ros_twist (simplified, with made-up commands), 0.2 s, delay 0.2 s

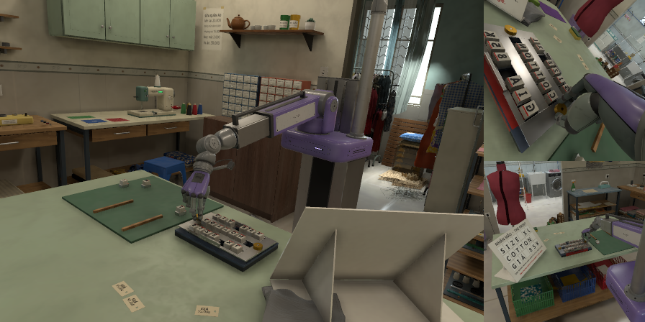R 744 80 53, 0 0 -100, 83 56 0, 18, tips 14 30 122, 23 62 123, 7 65 123, -8 29 64, -17 31 56. Base. Camera 1354 861 518, -68 -68 -27, -72 69 8

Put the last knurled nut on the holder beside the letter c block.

twist: {linear: {x: -0.004, y: -0.002, z: 0.000}, angular: {x: 0.00, y: 0.00, z: -0.96}}
gripper: {position: 0.003}
thumb: {thumb_x: 0.000, thumb_y: 0.000, thumb_z: 0.000}
index: {index_x: 0.000, index_y: 0.000, index_z: 0.000}
middle: {middle_x: 0.000, middle_y: 0.000, middle_z: 0.000}
ring: {ring_x: 0.000, ring_y: 0.000, ring_z: 0.000}
little: {little_x: 0.000, little_y: 0.000, little_z: 0.000}
cmd_vel: {linear: {x: 0.000, y: 0.000}, angular: {z: 0.00}}
